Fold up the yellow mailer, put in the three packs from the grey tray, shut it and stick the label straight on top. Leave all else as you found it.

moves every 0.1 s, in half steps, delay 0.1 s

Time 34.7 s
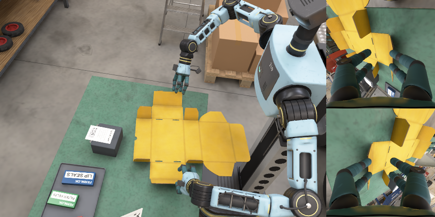C551 R537760487484578440514441420035t518477629i519528631m481528631r481471631e600689566 L537760371484579560487558420035t518523629i519472631m481472631r481528632e621708327

R503528554524508499500t500501501 L503530442476492501500t501499502
R503538554530508502500t500497501e498488502 L505538444470492500500t501504502
R502532536524506501500t500493501e494492500 L504530464476494501500t500508502
R501518518514504501500t500492501
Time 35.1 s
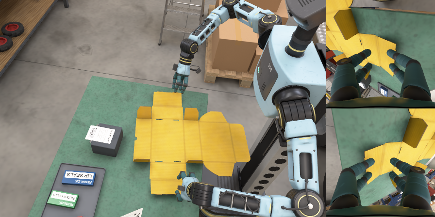C551 R537765495482586452510454412033t518479630i519528631m481528631r481471631e601688567 L537766362482586547490546412034t519522630i519472631m481472631r481529632e622706326

L500504496t500505501
Lt500502500
hold
hold
hold
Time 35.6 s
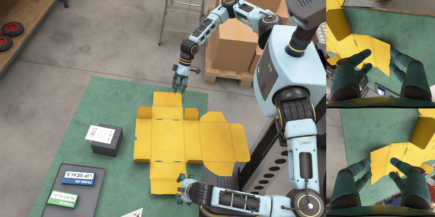C551 R537767496481588456509457410040t518472631i519528631m481528631r481471631e600688566 L537767361482588544491543410040t519528631i519472631m481472631r481529632e622705325

L502500500
hold
hold
L502500502
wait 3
R487498473508502496500
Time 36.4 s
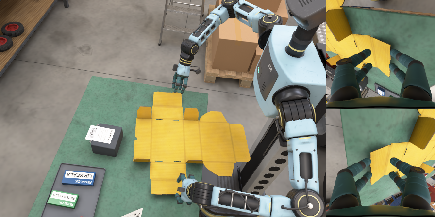C551 R537767496481588456509457410040t518472631i519528631m481528631r481471631e600688566 L537767361482588544491543410040t519528631i519472631m481472631r481529632e622705325

R473496444517502491500
R459496414525504487500
R452496397529504486500 L500500498
R456498385529506486500e382506393
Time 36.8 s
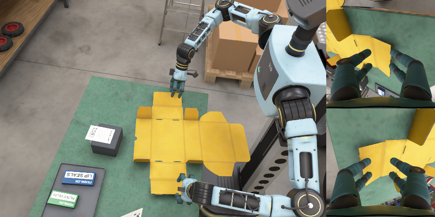C551 R532767487486592464506465407040t518472631i519528631m481528631r481471631e591689561 L537767361482588544491543410040t519528631i519472631m481472631r481529632e622705325

R463500382527504487500
R475504378521502487500
R485510379517502487500 L504502500498500500500
R491518381513502489500 L502524502486498501500
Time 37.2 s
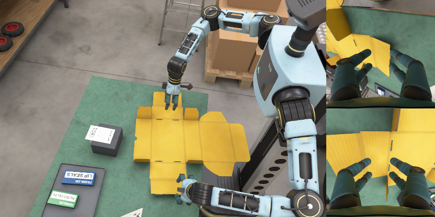C551 R526768467493597479502479402040t518472631i519528631m481528631r481471631e573691542 L537767361482588544491543410040t519528631i519472631m481472631r481529632e622705325

R494530391513502491500 L500546502472494500500
R497544414508500494500 L500558508462492500500
R497554440506500496500e487526415 L501554516458492500500
R500556466502500498500 L503532524464494502500
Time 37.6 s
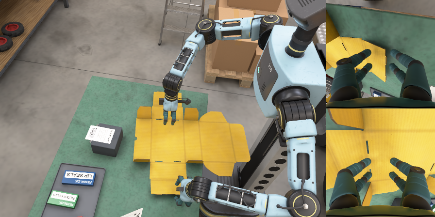C551 R525773450499599486500486401040t518472631i519528631m481528631r481471631e564695522 L537775361481594530494529404040t519528631i519472631m481472631r481529632e620705325

R501548486 L501512526472494502500
R502530496 L501500526
L501496526
L501494524498500500500
